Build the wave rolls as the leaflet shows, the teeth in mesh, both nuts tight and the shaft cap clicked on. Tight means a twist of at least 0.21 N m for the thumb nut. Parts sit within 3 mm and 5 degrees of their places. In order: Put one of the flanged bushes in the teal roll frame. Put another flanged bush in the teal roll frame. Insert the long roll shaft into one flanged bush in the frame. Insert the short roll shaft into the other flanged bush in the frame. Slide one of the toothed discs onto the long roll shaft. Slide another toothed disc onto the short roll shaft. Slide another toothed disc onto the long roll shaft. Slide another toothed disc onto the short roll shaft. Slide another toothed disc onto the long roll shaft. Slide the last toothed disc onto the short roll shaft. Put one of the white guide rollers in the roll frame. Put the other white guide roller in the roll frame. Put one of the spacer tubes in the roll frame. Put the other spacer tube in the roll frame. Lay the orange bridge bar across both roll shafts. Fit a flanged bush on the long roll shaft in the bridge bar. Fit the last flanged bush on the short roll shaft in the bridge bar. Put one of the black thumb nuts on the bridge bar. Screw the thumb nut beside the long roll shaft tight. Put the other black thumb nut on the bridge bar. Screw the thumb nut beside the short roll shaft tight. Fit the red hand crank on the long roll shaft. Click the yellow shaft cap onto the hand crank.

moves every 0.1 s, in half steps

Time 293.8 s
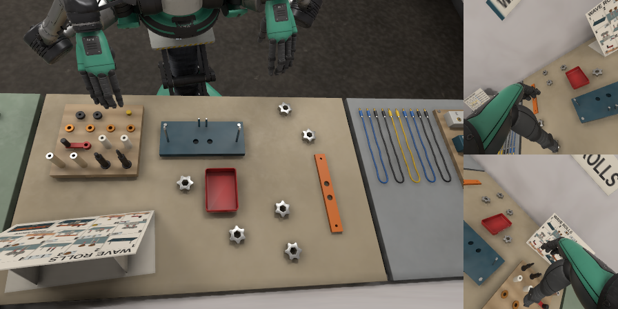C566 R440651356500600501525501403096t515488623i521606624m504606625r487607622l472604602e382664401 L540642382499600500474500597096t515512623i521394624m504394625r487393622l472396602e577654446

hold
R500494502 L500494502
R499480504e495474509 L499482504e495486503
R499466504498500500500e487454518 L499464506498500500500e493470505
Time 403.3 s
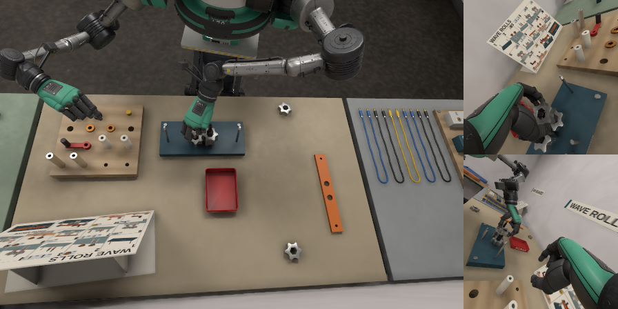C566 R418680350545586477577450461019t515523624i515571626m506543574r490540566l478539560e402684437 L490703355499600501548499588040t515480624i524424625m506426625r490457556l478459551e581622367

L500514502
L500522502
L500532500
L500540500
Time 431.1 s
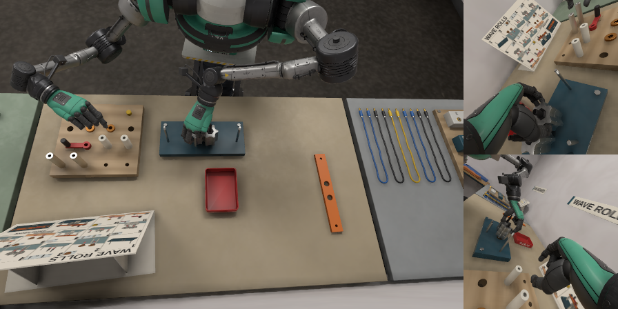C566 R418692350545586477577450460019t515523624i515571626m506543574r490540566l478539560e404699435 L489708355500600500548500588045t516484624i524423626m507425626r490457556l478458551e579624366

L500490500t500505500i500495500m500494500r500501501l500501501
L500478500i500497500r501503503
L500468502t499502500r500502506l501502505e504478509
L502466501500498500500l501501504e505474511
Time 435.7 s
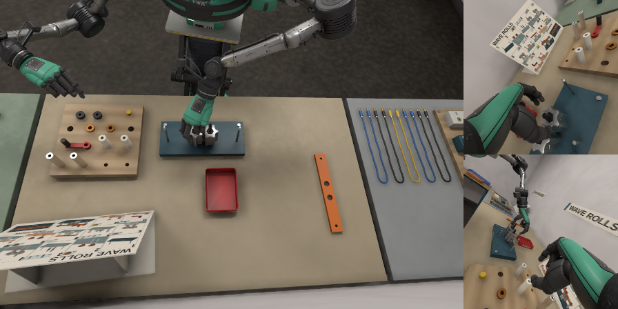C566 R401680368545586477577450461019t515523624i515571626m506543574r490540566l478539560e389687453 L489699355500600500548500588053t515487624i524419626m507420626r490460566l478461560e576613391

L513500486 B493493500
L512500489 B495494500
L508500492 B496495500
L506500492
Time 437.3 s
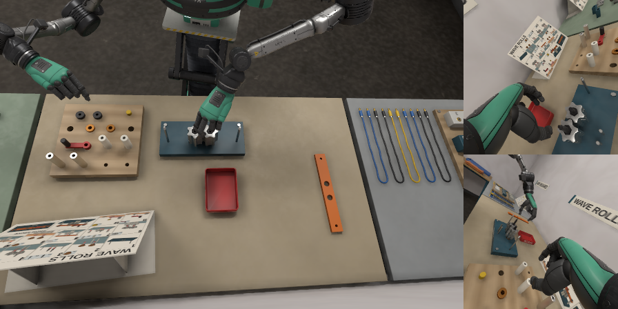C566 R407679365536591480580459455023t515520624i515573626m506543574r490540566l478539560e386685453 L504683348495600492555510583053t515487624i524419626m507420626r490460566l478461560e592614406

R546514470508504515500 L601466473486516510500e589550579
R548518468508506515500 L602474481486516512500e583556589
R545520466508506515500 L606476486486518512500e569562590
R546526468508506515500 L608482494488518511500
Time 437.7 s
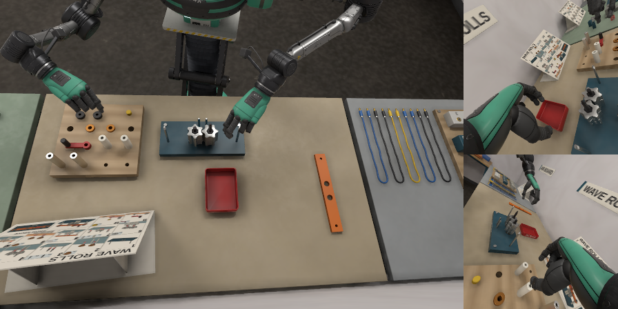C566 R416684359525596485582471450023t515520624i515573626m506543574r490540566l478539560e387685448 L525677344485597483563522574053t515487624i524419626m507420626r490460566l478461560e609625424

R546526468508506515500 L609484500486518512500
R546530470508506515500 L609490508486518512500
R542530471507506513500 L609492517488518511500
R537532474507504513500 L607494523489518513500
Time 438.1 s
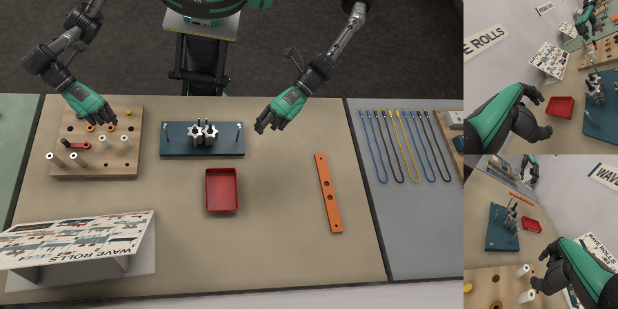C566 R425690353515598491582483446023t515520624i515573626m506543574r490540566l478539560e390684442 L548675347475594476569535564053t515487624i524419626m507420626r490460566l478461560e617637443

R534534477507504511500 L604498528489520513500
R528534481504504509500 L603502534491518513500e502544565
R523532484504502507500 L598506538493518512500e498546558
R514528488 L585510537492516510500
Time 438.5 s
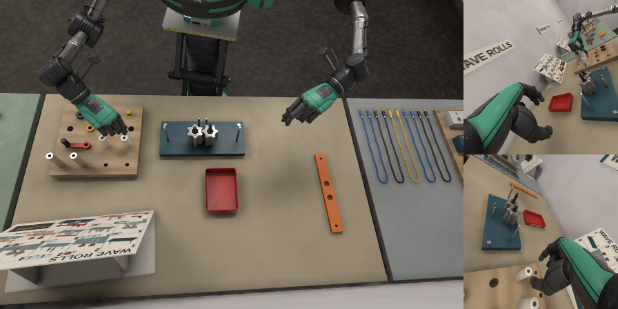C566 R430698349508600495582490444023t515520624i515573626m506543574r490540566l478539560e393684438 L569675354463589473572546552053t515487624i524419626m507420626r490460566l478461560e618646458

R511526493500502502500 L572516534494514508500
R505520497500502502500 L549520525497510505500
R502516500 L529520516
L512514507
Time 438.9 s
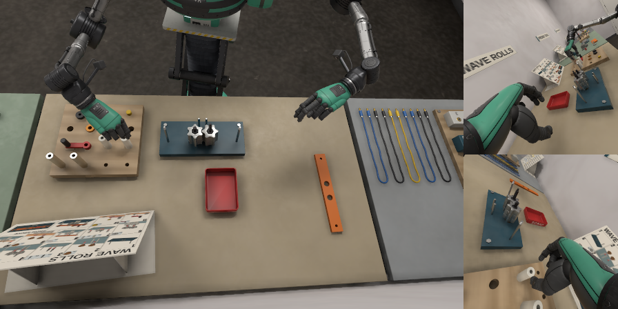C566 R431702348507600495582491443023t515520624i515573626m506543574r490540566l478539560e394685438 L578679359458587472573550547053t515487624i524419626m507420626r490460566l478461560e617650463

L505506503502502500500
hold
R500500500
L498500500500500500500
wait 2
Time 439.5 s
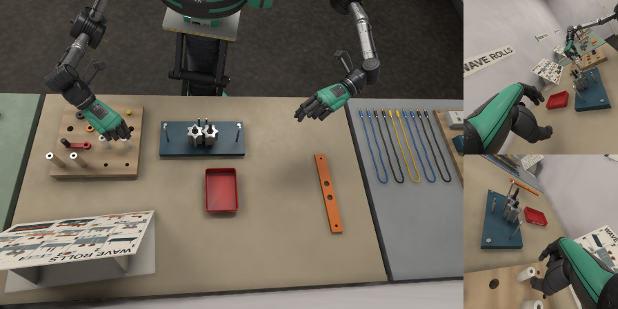C566 R431702348507600495582491443023t515520624i515573626m506543574r490540566l478539560e394685438 L578679359458587473573550547053t515487624i524419626m507420626r490460566l478461560e617650463

hold
R500510500
R500522500
R500532500
R498532500
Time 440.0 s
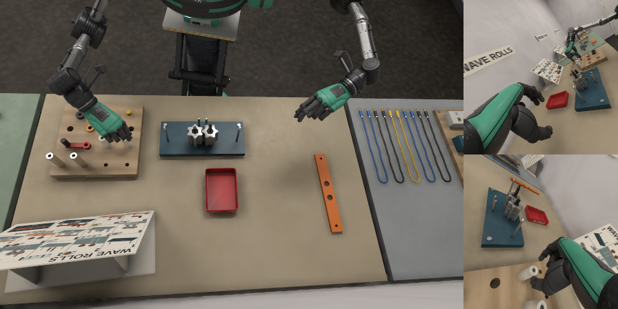C566 R431706348507600495582491443023t515520624i515573626m506543574r490540566l478539560e395686439 L578679359458587473573550547053t515487624i524419626m507420626r490460566l478461560e617650463

R498528500
R500520500
R500512500
hold
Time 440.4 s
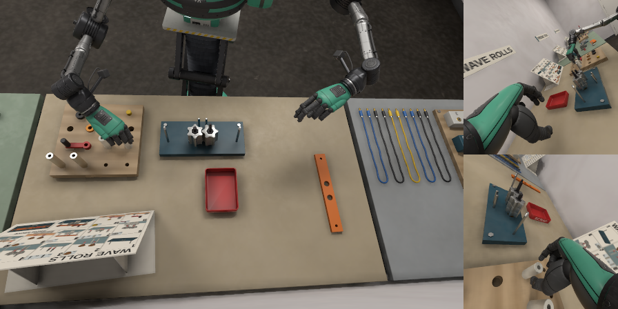C566 R431710348507600495582491443023t515520624i515573626m506543574r490540566l478539560e395687441 L578679359458587473573550547053t515487624i524419626m507420626r490460566l478461560e617650463

hold
R500498500
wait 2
R500500500t500505500i500494500
hold
Rt500505500i500494500
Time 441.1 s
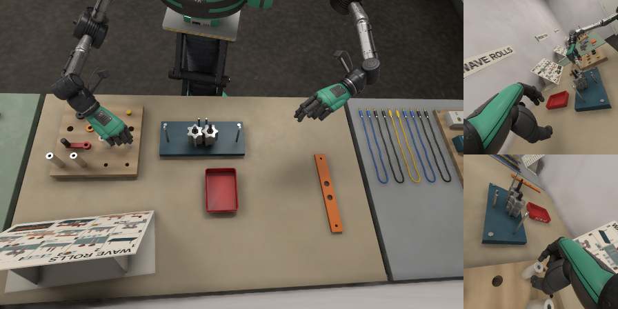C566 R431710348507600495582491443018t515523624i515569626m506543574r490540566l478539560e395687441 L578679359458587473573550547053t515487624i524419626m507420626r490460566l478461560e617650463

Rt500504500i500494500
R500500500t500504500i500494500
Rt499504500i500494500
Rt499501500i500497499
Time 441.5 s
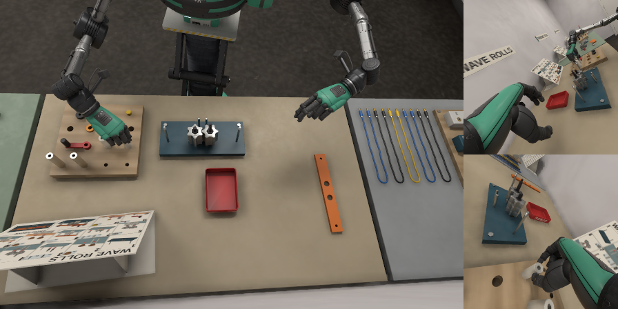C566 R431711348507600495582491443012t515527624i515564626m506543574r490540566l478539560e395688441 L578679359458587473573550547053t515487624i524419626m507420626r490460566l478461560e617650463

Rt500505499i501492498m500500499l500500499
Rt501512497i502486496m500500497r500500497l501500497
Rt502518495i503483494
Rm500500497r500500497l501501497
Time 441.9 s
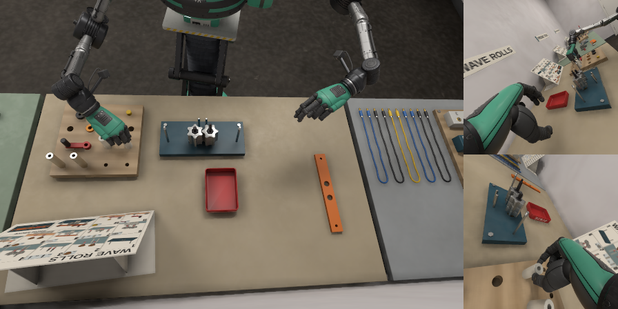C566 R431711348507600495582491443010t515527624i515561626m507543572r490540564l479539557e395688440 L578679359458587473573550547053t515487624i524419626m507420626r490460566l478461560e617650463

Rt502519495i503483494m500500497r500500497l501501497
R500496500t503519494m500500497
R500480500m500500497r500500497l500500498
R500460502m500500497r500501497l500500498
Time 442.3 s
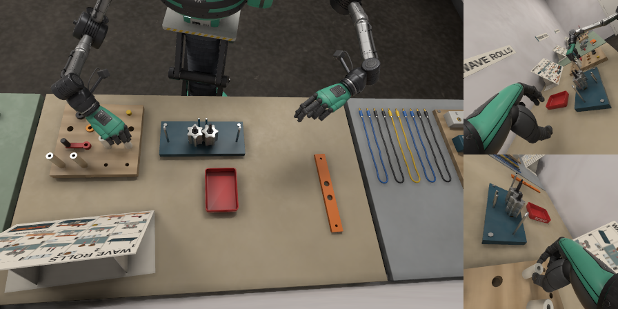C566 R431709348507600495582491443009t515528624i516561626m507544569r490540561l479540554e395687440 L578679359458587473573550547053t515487624i524419626m507420626r490460566l478461560e617650463

R503436503
R509420504t503517495m500500497r500501497l500501498
R529410509
R552414518
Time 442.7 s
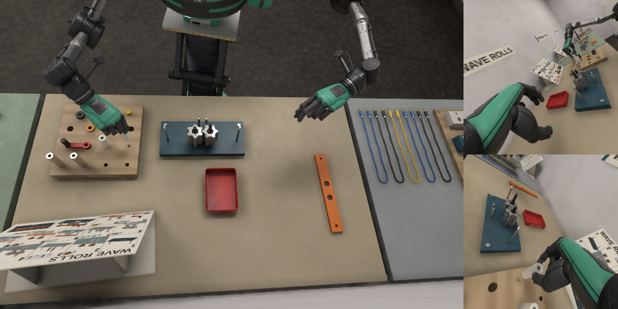C566 R434694349507600495582491443009t515528624i516561626m507544565r490541557l478541552e394683436 L578679359458587473573550547053t515487624i524419626m507420626r490460566l478461560e617650463

R575430527t503518495m500501498r500501499l500501499
R588448532502500501500
R597466534
R601480535500500502500
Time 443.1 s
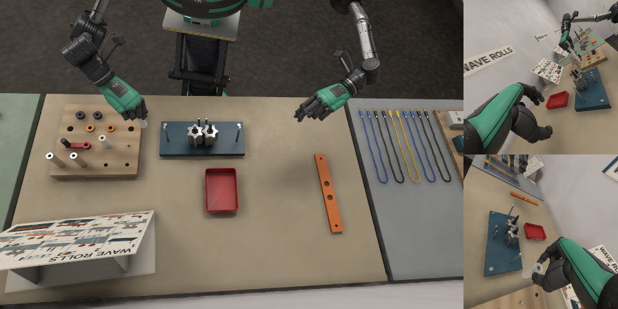C566 R451682355506600495582492443010t515528624i516561626m507545563r490542556l478542551e398682431 L578679359458587473573550547053t515487624i524419626m507420626r490460566l478461560e617650463

R604494536500498502500
R604502536e545516483
R603510534e550518486
R601518535500500500500
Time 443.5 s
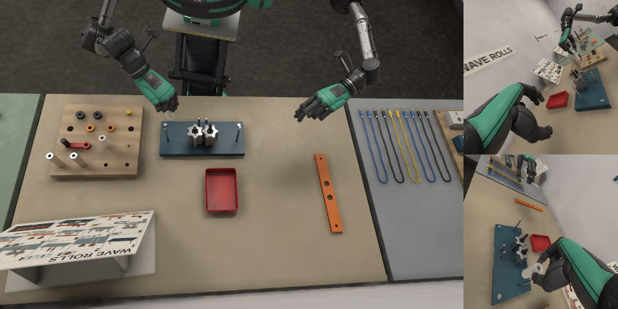C566 R473682362505600496582493443010t516528624i516561626m507545563r490542556l478542551e407685427 L578679359458587473573550547053t515487624i524419626m507420626r490460566l478461560e617650463

R599524535500500502500
R597530534
R585534529
R570536524500500500500
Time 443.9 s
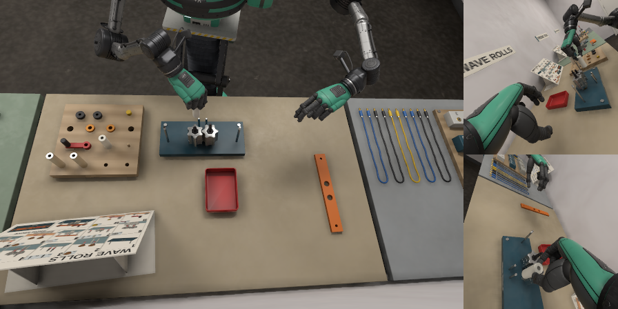C566 R492688369504600496582495443010t516528624i516561626m507545563r490542556l478542551e416688426 L578680359458587473573550547053t515487624i524419626m507420626r490460566l478461560e617650463

R546534518
R525530510
R509518504
R502506501
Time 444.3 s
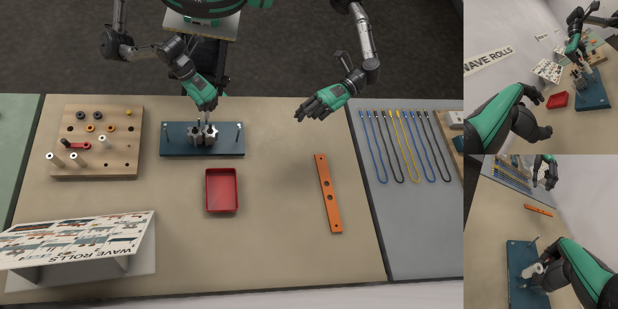C566 R499694372504600496582495443010t516528624i516561626m507545563r490542556l478542551e419691428 L578679359458587473573550547053t515487624i524419626m507420626r490460566l478461560e617650463

hold
hold
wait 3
R500506500
R500512498
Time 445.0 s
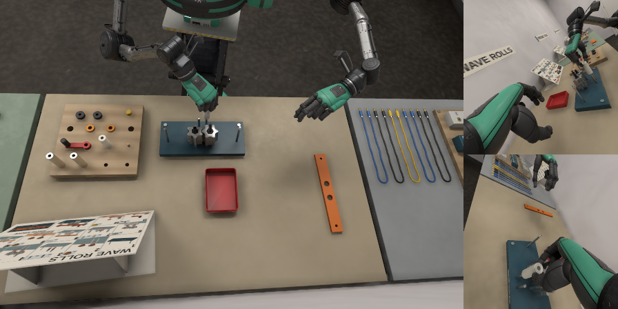C566 R499695372504600496582494443010t516528624i516561626m507545563r490542556l478542551e419691428 L578679359458587473573550547053t515487624i524419626m507420626r490460566l478461560e617650463

R500514498
R500512500
R500512500
R498514500
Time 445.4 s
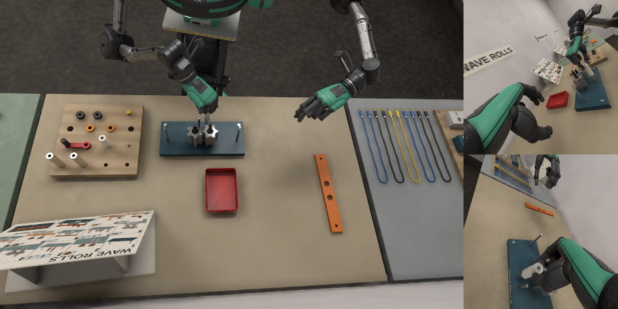C566 R499698372504600496582495443010t516528624i516561626m507545563r490542556l478542551e418692429 L578679359458587473573550547053t515487624i524419626m507420626r490460566l478461560e617650463

R498522500
R500532500
R500544500
R500550500
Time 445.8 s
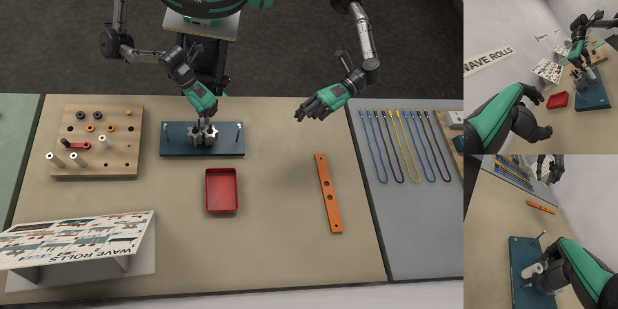C566 R499704372504600496582495443010t516528624i516561626m507545563r490542556l478542551e417693432 L578679359458587473573550547053t515487624i524419626m507420626r490460566l478461560e617650463

R500542500
R500530500
R500514500
R500504500
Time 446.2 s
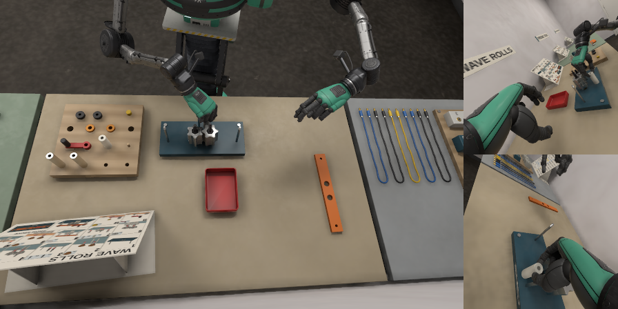C566 R499711372504600496582495443010t516528624i516561626m507545563r490542556l478542551e417695435 L578679359458587473573550547053t515487624i524419626m507420626r490460566l478461560e617650463

hold
hold
R500500500t502509498i501491498
R500502500t501500500i500499500
Rt500499500i500501500
